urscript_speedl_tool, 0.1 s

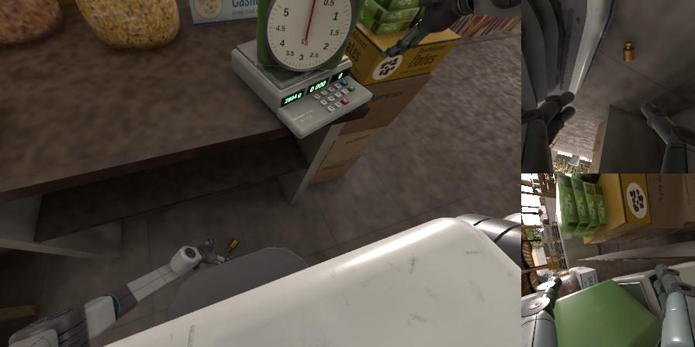R 331 206 532, -9 55 83, 5 83 -55, 126, tips 0 -75 145, 12 74 147, -12 74 147. L -145 1011 122, 44 87 24, -67 14 73, 94, tips 0 56 146, 12 -55 147, -12 -55 147. Camera 1386, 4 88 48, 100 -5 0

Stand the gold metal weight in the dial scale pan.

speedl(in_tool([0.000, 0.005, 0.002, 0.00, 0.00, 0.00]), a=5) # right
rq_move(0) # right
set_thumb([0.000, 0.000, 0.000]) # right
set_index([0.000, 0.000, 0.000]) # right
set_middle([0.000, 0.000, 0.000]) # right
speedl(in_tool([0.006, 0.001, 0.020, 0.00, 0.00, 0.00]), a=5) # left
rq_move(63) # left
set_thumb([0.000, 0.000, 0.000]) # left
set_index([0.000, 0.000, 0.000]) # left
set_middle([0.000, 0.000, 0.000]) # left
